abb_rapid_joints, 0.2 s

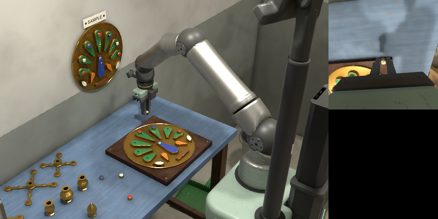R joints 7 51 -10 80 10 49 -20, 637 -145 56, 0 0 -100, -1 -100 0, 17. Torso joints 486. Camera -382 1093 1124, 50 -67 -55, -80 -60 0
MoveAbsJ [7.0,51.2,-10.4,80.2,10.5,49.4,-20.0], vmax, fine, tool0;
g_MoveTo 16.7;
Set_torso [485.6];

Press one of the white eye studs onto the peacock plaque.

MoveAbsJ [6.8,49.2,-10.6,81.2,10.1,50.7,-19.9], vmax, fine, tool0;
g_MoveTo 0.0;
